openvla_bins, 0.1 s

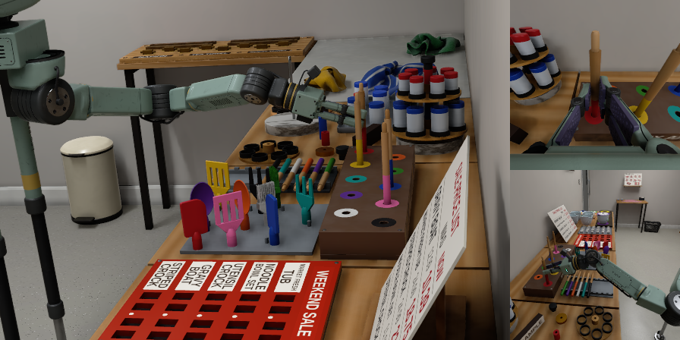R 238 -123 1968, 95 30 -11, -21 32 -92, 13. Base. Camera 655, -8 -95 -31

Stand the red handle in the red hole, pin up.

128 128 128 128 128 128 60 128 128 128
